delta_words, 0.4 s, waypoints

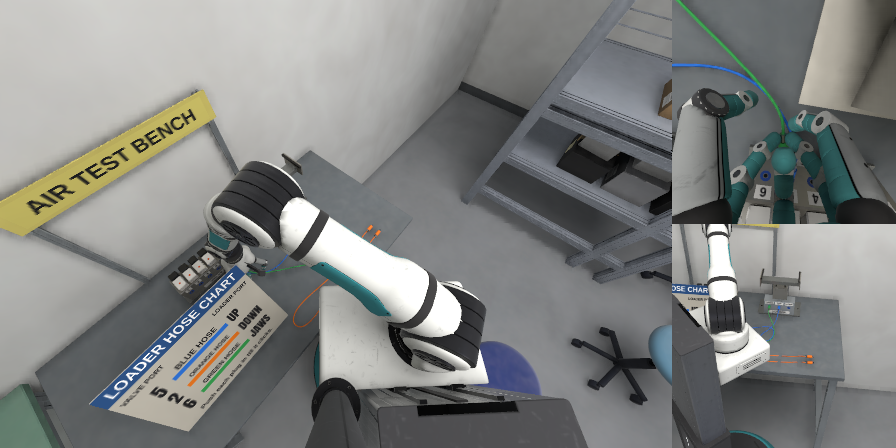R -323 890 305, -5 100 4, -99 -4 -13, 44, tips 0 -60 146, 21 -7 147, 5 8 148, 12 -17 93, -11 -3 149. Base. Camera 1796, 0 87 48, 100 0 0

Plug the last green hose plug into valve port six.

R left 8 down 1 away 19 tipnear 1 cw 7 tipright 1 close 15i499500499m492493495r500500501l507505496 B500500500
